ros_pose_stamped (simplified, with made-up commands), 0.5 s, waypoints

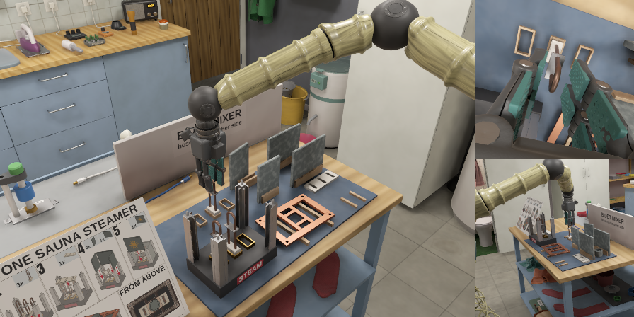R 865 21 131, -1 -1 -100, -13 -99 1, 28. Camera 221 668 788, 54 -64 -54, -77 -64 -2
pose: {position: {x: 0.8646, y: 0.0211, z: 0.1308}, orientation: {x: 0.998, y: -0.067, z: -0.004, w: 0.004}}
gripper: {position: 0.0280}

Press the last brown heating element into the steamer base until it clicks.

pose: {position: {x: 0.8644, y: 0.0214, z: 0.1112}, orientation: {x: 0.998, y: -0.067, z: -0.003, w: 0.004}}
